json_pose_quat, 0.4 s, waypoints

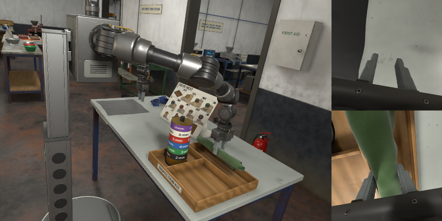R 592 -417 102, 0 0 -100, 100 8 0, 39. L 459 308 142, 0 0 -100, 6 -100 0, 35. Base. Camera -175 -1183 654, 47 82 -34, 88 -45 12
{"right": {"position": [0.592, -0.417, 0.102], "rotation": [0.001, -0.680, -0.733, 0.000], "gripper": 0.039}, "left": {"position": [0.459, 0.308, 0.142], "rotation": [0.001, 1.000, 0.029, 0.000], "gripper": 0.035}, "base": [0.000, 0.000, 0.000]}

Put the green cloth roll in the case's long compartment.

{"right": {"position": [0.582, -0.418, 0.068], "rotation": [0.000, -0.680, -0.733, -0.001], "gripper": 0.033}, "left": {"position": [0.458, 0.308, 0.142], "gripper": 0.036}}
